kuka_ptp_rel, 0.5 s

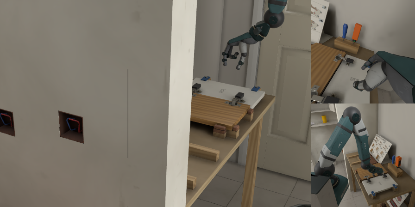R joints 43 32 143 -35 31, 386 -260 154, 31 14 -94, 39 -92 -1, 28, tips 15 17 125, 15 76 125, 7 44 74. Torso joints 802. Base. Camera 1493 1289 825, -41 -81 -41, -90 44 2

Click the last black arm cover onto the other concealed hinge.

PTP_REL {A1 1.97, A2 -2.02, A3 -1.58, A4 3.60, A5 -0.45}
